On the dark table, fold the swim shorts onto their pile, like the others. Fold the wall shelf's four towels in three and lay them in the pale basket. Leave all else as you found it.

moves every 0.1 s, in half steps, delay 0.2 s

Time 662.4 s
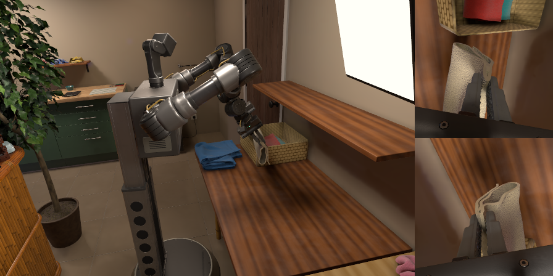C524 R559635539557582500418557501009e533539497 L559635597557582501582443500010e522545648

B526502573
B525502569
B524501563
B521501556
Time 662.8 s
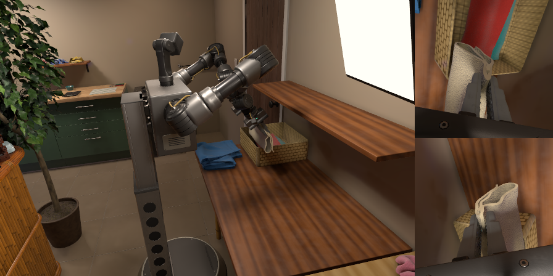C524 R569635569556582512420557483009e553539522 L557635626555582513580443517009e510545668

R498498496500498500500 B517501547
B512501534
R497498495 L498498496 B507500518
R499498494
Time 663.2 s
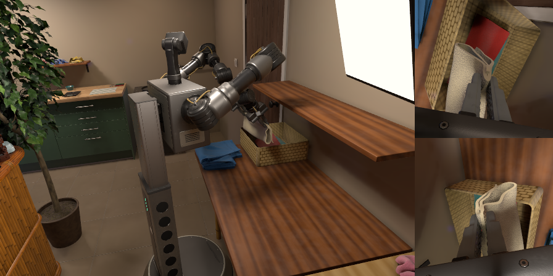C524 R573635595553582521424557470009e565539546 L551635649552582522576443531009e498545681

R501498493 L501498493
hold
hold
L499500503
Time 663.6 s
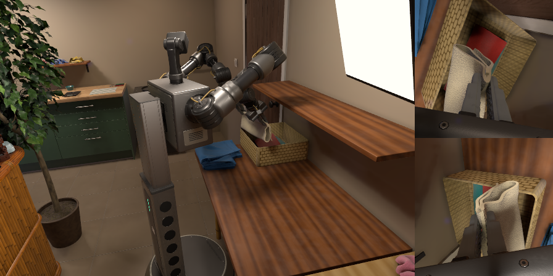C524 R573635600552582523425557467009e568539550 L550635653552582524575443533009e495545683

hold
hold
hold
R497498521502508495500e464486540 L515498526500508496500
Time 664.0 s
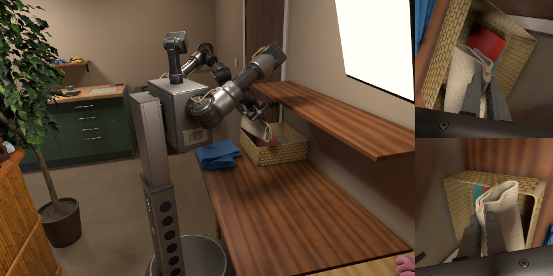C524 R573635600552582523425557467009e568539549 L550635653552582524575443533009e496545683

R494498547502518490500e439484575 L530498556502518490500
R494498563503522487500e432494587 L538500577503524487500
R493498562503522487500 L538500577502524486500
R500498545503522487500 L547500559502524486500
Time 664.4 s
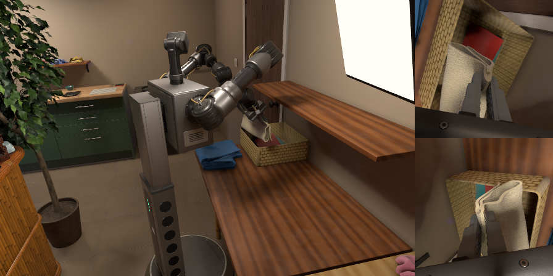C524 R574635602556580521425560472009e562537556 L553635656555581522576441528009e491548690

R508500525505522487500 L554498538505522487500
R522504513505514484500 L561500523505514484500
R533510513506506481500 L563506520504506480500
R549518518505502479500 L566520521503502479500e506548508
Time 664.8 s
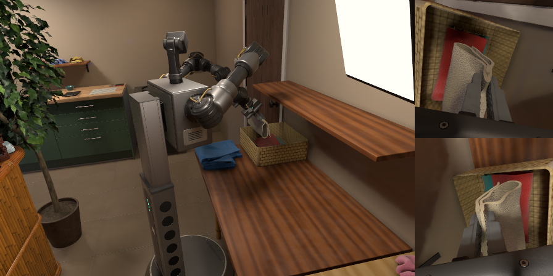C524 R573635613565575513427566484009e552539569 L561635669564576513574435516009e479559702

R563528520504500480500 L567528523505502478500e513554505
R577534520504500480500 L571536521505500478500e519562502
R584536516505500479500e524562513 L571538516505500478500e520562499
R583538515505498478500 L571538512505500478500
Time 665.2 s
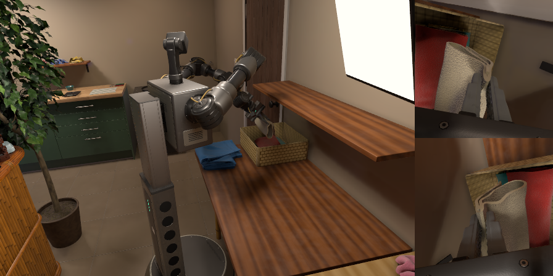C524 R582638616574566513435575488009e551546575 L574638673574566513565425512009e480568704

R579538515505498478500e526574507 L569536513505500478500
R572534514503500479500e530580501 L567534514505498479500
R566532512503504479500e525582501 L566534512505498479500
R565534510501504479500e522586500 L565534510505496479500
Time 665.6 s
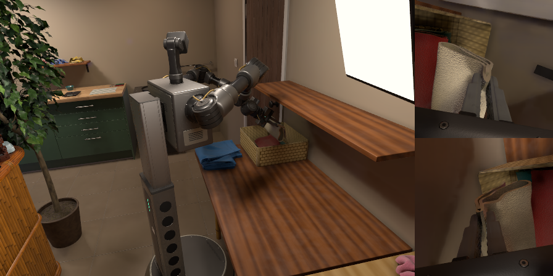C524 R598646620582555515446584490009e555559577 L588646677582555515554416510009e485580703

R563532509501504479500e519584497 L562532507505496479500
R540522505e514558497 L538520504
R516508501501500493500 L516508501
L500498500501500497500
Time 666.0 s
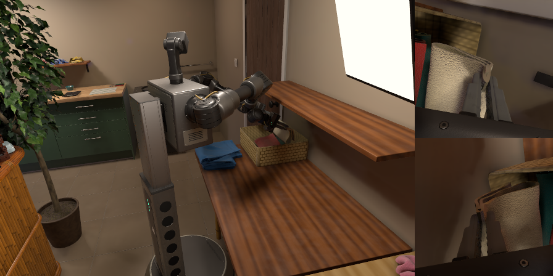C524 R611653622589543513458590492009e560576577 L601653679588543519543410508009e492590698

hold
hold
L502500499
hold
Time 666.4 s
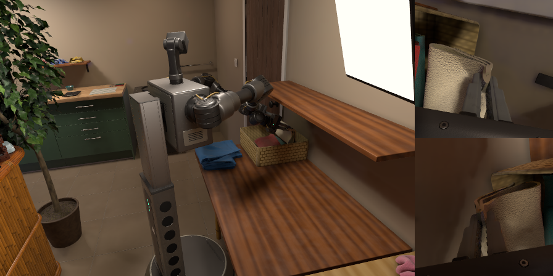C524 R613654622591540513460591492009e561579577 L603654679589541519540409507008e493592697

hold
R501498497 L503498496
hold
L504500498
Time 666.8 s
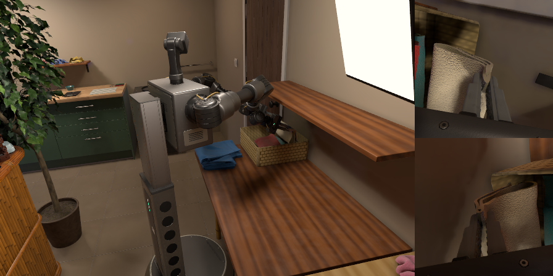C524 R614654622590541513460591492009e561579576 L603654679589541519540409507008e493592697

hold
hold
hold
L499498498
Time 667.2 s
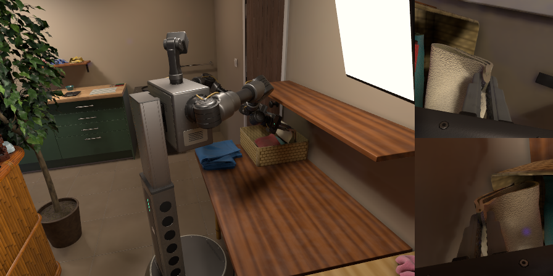C524 R614654622590541513460591493009e561578576 L604654679589541519540409507008e493593696

hold
hold
hold
hold
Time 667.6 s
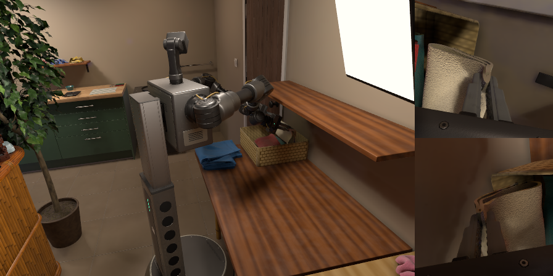C524 R614654622590541513460591493009e561578576 L604654679589541519540409507008e493593696

hold
hold
hold
hold
